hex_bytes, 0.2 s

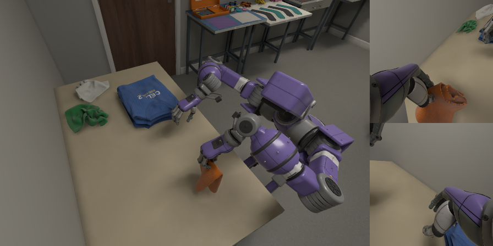R 5 729 701, -23 97 -13, -84 -26 -47, 46, tips 15 17 124, 21 77 126, 4 78 126, -13 78 122. L 105 685 450, 0 100 -1, 98 0 20, 6, tips 10 -38 123, 21 -57 125, 4 -61 125, -12 -55 122. Base. Camera 1697, 1 73 69, 100 -2 0

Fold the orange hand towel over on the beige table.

80080080080080080085380080080080080080080080080080080080080F8277F1802800685FFF80080080080180D80B7FF8127F9800800800800800800
